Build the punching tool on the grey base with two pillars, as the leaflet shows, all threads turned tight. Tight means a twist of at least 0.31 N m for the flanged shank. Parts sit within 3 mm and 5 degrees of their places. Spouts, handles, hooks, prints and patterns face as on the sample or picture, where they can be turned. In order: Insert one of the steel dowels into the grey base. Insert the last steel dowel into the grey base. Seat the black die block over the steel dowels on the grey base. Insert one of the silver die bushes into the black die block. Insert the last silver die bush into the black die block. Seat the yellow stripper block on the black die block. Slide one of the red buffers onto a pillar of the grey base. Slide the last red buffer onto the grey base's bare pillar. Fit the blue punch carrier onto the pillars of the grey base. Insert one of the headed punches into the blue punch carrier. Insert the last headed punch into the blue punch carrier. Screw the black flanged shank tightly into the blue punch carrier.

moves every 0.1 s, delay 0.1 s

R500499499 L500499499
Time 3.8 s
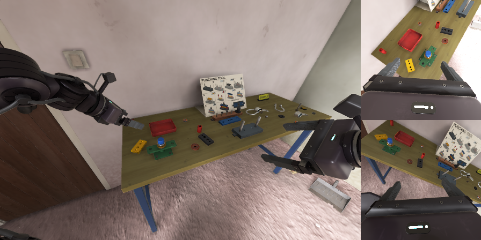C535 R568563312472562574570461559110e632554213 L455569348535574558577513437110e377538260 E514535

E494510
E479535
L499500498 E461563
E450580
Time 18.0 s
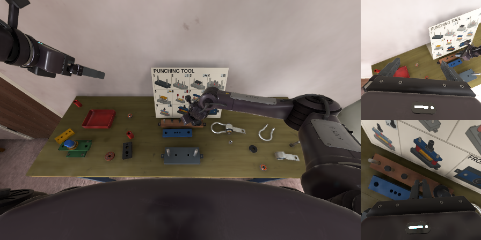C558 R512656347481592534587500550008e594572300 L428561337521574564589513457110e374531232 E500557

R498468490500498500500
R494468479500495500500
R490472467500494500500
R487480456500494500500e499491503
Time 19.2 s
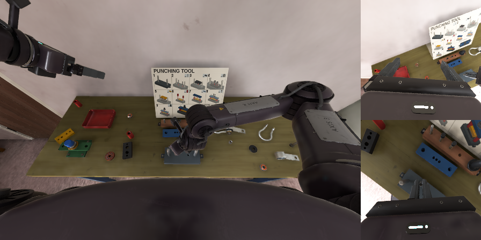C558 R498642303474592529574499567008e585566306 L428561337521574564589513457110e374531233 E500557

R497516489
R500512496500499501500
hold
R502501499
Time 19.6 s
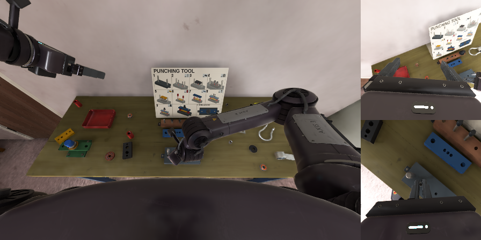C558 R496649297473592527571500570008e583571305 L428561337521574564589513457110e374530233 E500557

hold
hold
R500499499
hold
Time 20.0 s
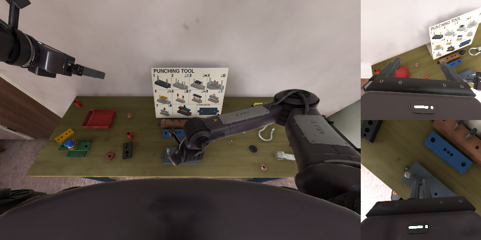C558 R496649297473592527571501570008e584572305 L428561337521574564589513457110e374531233 E500557

hold
hold
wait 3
R501503500501500500500
R501506500
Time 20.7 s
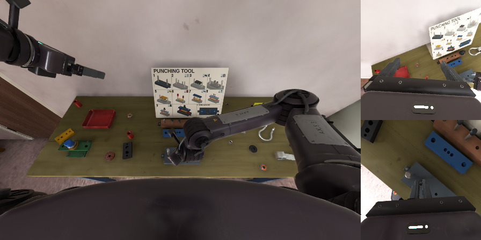C558 R496649297473592527571500570008e583572305 L428561337521574564589513457110e374531233 E500557

R501505499
R501504499
R501505499
R501505499
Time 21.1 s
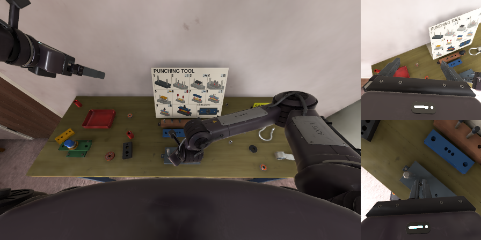C558 R496652297473592528571500570008e584573304 L428561337521574564589513457110e374531233 E500557

hold
hold
hold
R502506499
R503508499
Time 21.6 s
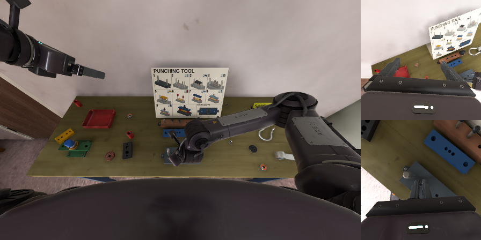C558 R496652298472592528571500570008e584573304 L428561337521574564589513457110e374531233 E500557

R503509499
R503511499
R503513499
R503512499
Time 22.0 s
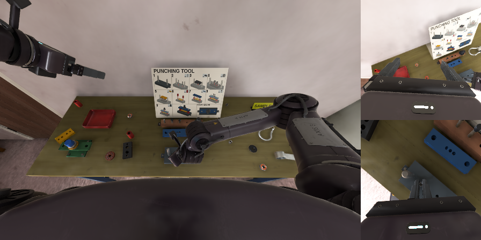C557 R496654298472592529571500570008e585574304 L428561337521574565589513457110e374531233 E500557

R503513499
R503513499
hold
hold
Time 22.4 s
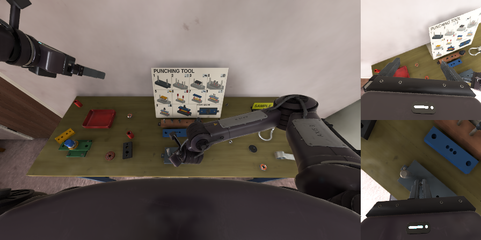C557 R496656298472591529571500570008e585575303 L428561337521574565589513457110e374531233 E500557

hold
R502505499
R501501499499500498510
R501500499499500498508
hold
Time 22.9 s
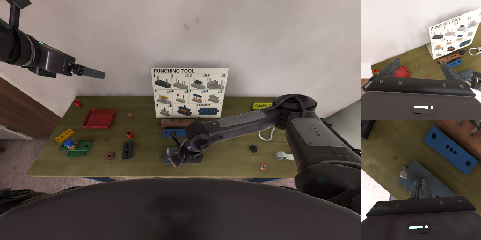C558 R496655297473592528571500570008e585575303 L428561337521574564589513457110e374530233 E500557

hold
hold
hold
hold
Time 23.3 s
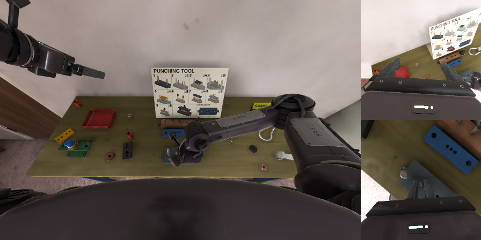C558 R496656297473592528571500570016e584575303 L428561337521574564589513457110e374531233 E500557

hold
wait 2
R501488499
R501475499
R500464499e495478509
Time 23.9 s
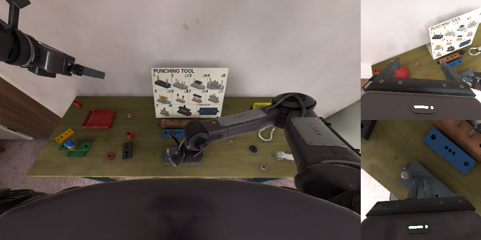C558 R496652298473592528571500570016e584574304 L428561337521574564589513457110e374531233 E500557

R500459501500500500514e491459513
R498462507e491452512
R495470516e494461506
R489478529e497478502
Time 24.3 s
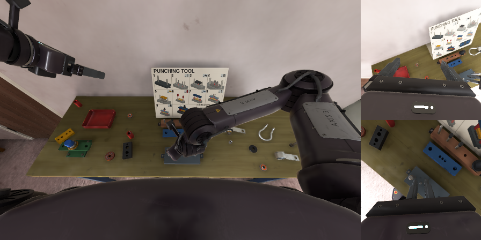C558 R495636300473592528571500570024e580559308 L428561337521574564589513457110e374531233 E500557

R486486540e498490501
R484494546e495496502
R483500547e491499503
R484505546
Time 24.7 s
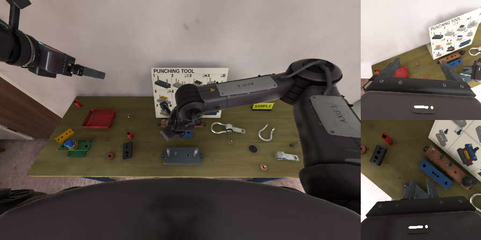C558 R488631318473592527571500570030e578553309 L428561337521574564589513457110e374531233 E500557

R484509545501500501500e488512503
R484514544
R486518541
R489522533501500500500
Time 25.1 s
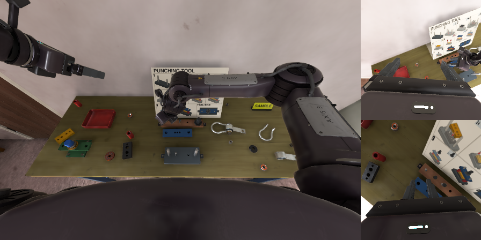C558 R481636338473592527571500570030e573556310 L428561337521574564589513457110e374531232 E500557

R492524524
R496520513
R499514504
R501507500
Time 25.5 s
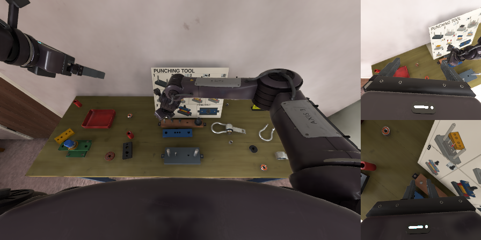C558 R477645347473592528571500570030e566560310 L428561337521574564589513457110e374530232 E500557

hold
hold
hold
hold
R501507499
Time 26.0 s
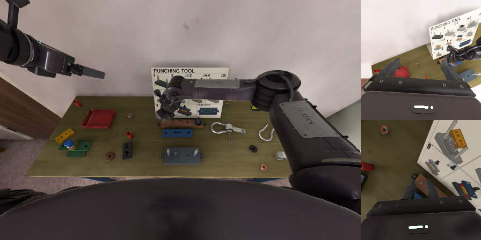C558 R477646348473592528571500570030e566561311 L428561337521574564589513457110e374530232 E500557

R501515498
R501518498
R501517499
R501512499
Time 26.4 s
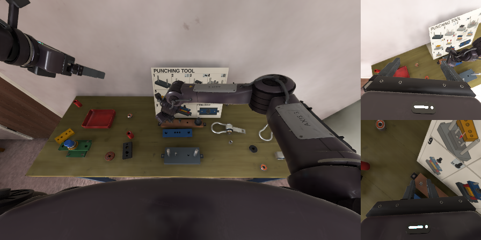C558 R477653347473592528571500570030e565564310 L428561337521574564589513457110e374530232 E500557

R501507499
hold
R501500499
R501500499500500501470
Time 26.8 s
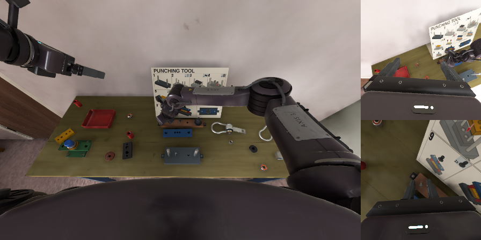C558 R477656347473592528571500570030e564566310 L428561337521574564589513457110e374530232 E500557

hold
hold
hold
hold
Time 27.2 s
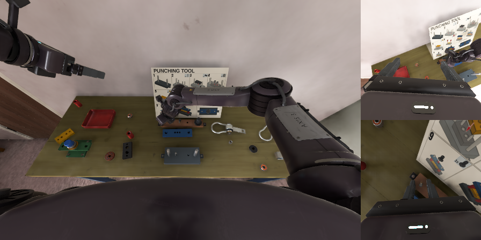C558 R477656347472592528571500570030e565566310 L428561337521574564589513457110e374530232 E500557

hold
hold
hold
hold
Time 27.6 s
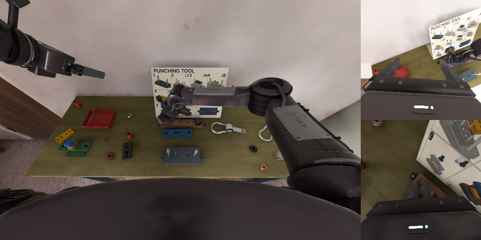C558 R477656347472592528571500570008e565566310 L428561337521574564589513457110e374530232 E500557

hold
R501488499
R502476498500501500500
R506470493500505500500
R511470484500510500500
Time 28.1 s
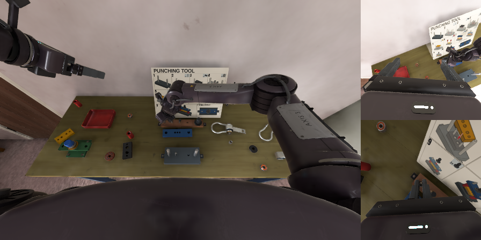C558 R478650347473592528572500569008e566564310 L428561337521574564589513457110e374530232 E500557

R519473474500514500500
R526479464500516500500
R529486460500517500500
R529491458500517499500e507489500
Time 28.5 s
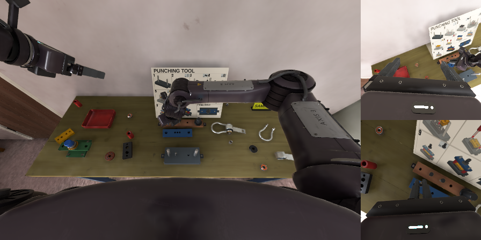C558 R486639335479592534585500552008e573560310 L428561337521574564589513457110e374531232 E500557

R529496457500516499500e500477502
R530500457500516500500e495469503
R531505456499517500500e487469503
R531508457499517499500e479467502
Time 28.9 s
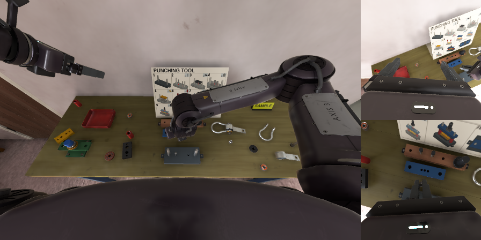C558 R499637317488592538596501530008e574551310 L428560337521574564589513457110e374530232 E500557

R528511461499516499500e470472502
R525516465499514499500e466479501
R519518474500512500500e467488500
R513518483500509500500e475501500
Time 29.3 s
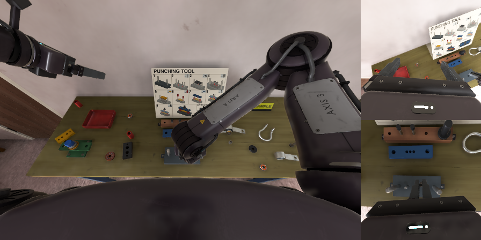C558 R510644301497592539600500508008e563541311 L428562337521574565589513457110e374531233 E500557

R507515491500506500500
R504511496500503500500
R502506498
hold
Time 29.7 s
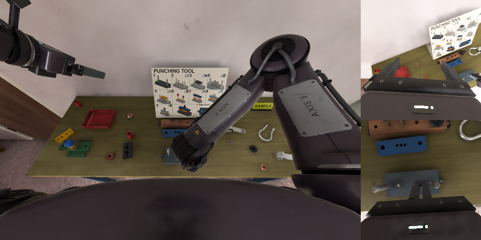C558 R513650298500592540600500500008e555542311 L428561337521574564589513457110e374530233 E500557

hold
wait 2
R501502499500501500500
R501504499
R500505499
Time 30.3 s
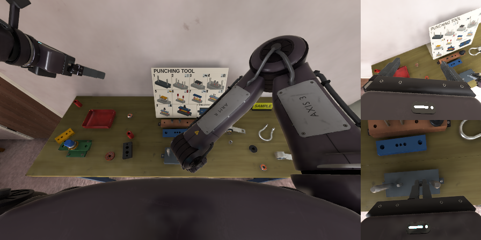C558 R512650298500592539600500499008e555543311 L428561337521574564589513457110e374531233 E500557

R500504499
R501504499
R501504499
R501503499
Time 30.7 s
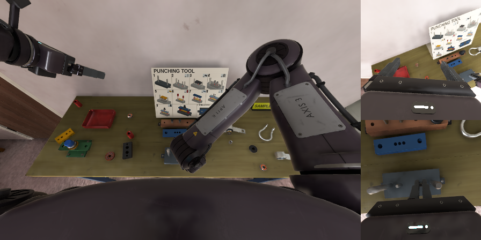C558 R512652298501592540600500499008e555544311 L428561337521574564589513457110e374531233 E500557

hold
hold
R502505499
R502508500
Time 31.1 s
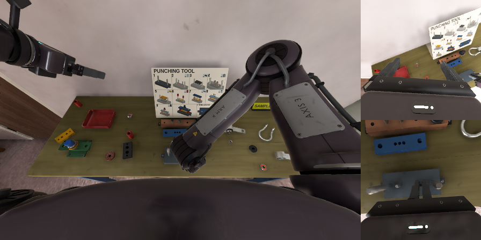C558 R512653298500592540600500499008e554545311 L428561337521574564589513457110e374531233 E500557

R502510499
R502511499
R502512499
R502512500
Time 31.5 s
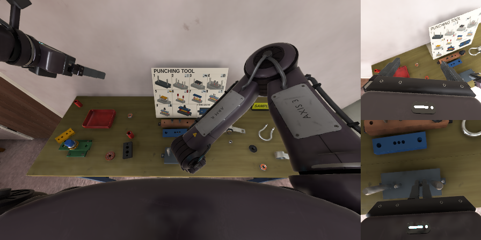C557 R513655299500591541600500499008e554546312 L428561337521574565589513457110e374530233 E500557

R503512500
R503511500
hold
hold
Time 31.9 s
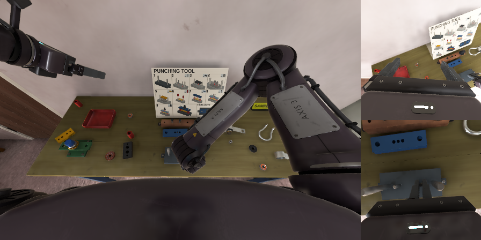C557 R513656299500592540600500499008e555547312 L428561337521574565589513457110e374530234 E500557

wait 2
R502505499
R501501499499500500510
R501500499499500500508
hold
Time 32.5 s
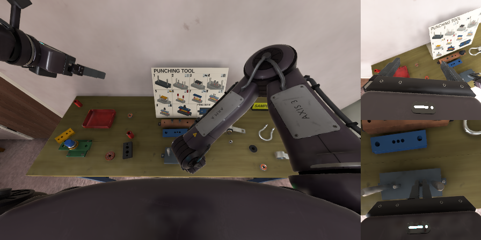C558 R513656298500592540600500499008e555547312 L428561337521574564589513457110e374530233 E500557

hold
R501499499
hold
hold
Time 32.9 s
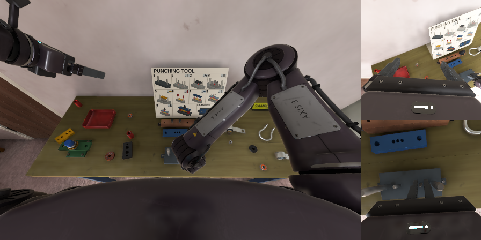C558 R513656298500592539600500499016e555547311 L428561337521574564589513457110e374530233 E500557

hold
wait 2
R500500498
hold
hold
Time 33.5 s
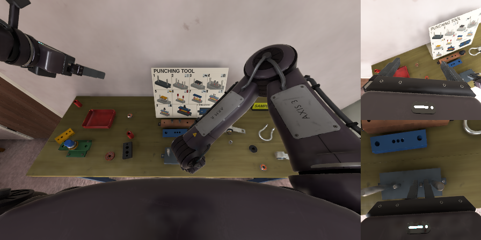C558 R512656298500592539600500499016e555547311 L428561337521574564589513457110e374530233 E500557

hold
R501488499 L496511500498496497460
R501474499 L490525500496491494460
R502462502e504463495 L487537500493489493460e495523506
R505454505e509450490 L487544499492487492500e499513500
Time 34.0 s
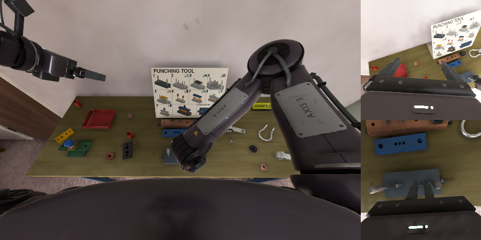C558 R512650298500592539600500499016e555543311 L425566337520575563592507463110e372536234 E500557

R512455513e528455487 L490549496491486492500e500507497
R520461522501500500500 L495552493490487492500e499508502
R527470530 L501555492489488493500e498510507
R530478536 L505555491489488494465e497516511
